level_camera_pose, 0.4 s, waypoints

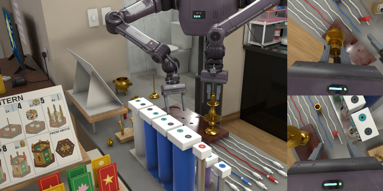R 120 579 1168, 7 91 -41, -98 0 -17, 68. L 287 516 1154, 0 100 0, -92 0 38, 28. Base. Camera 733, -2 39 92, 100 5 0
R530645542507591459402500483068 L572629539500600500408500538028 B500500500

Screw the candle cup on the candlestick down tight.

L572629538500600500471500596000
